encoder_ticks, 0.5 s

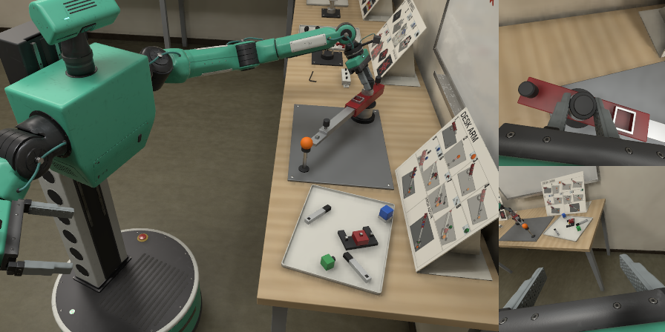R joints 4 60 50 126 -68 89 -3, 404 -415 349, 62 64 -44, 67 -73 -12, 110. L joints 54 69 -27 57 -102 75 -26, 650 769 154, 57 -3 -82, -6 -100 0, 33. Torso joints 547. Base. Camera 930 -722 938, -36 69 -63, 88 47 1
2099,2726,2620,3483,1270,3059,2010,110,2668,2829,1739,2691,888,2898,1752,33,547,0,0,2048

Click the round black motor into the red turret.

2099,2727,2618,3483,1269,3057,2010,110,2665,2826,1738,2685,892,2896,1749,0,546,0,0,2048
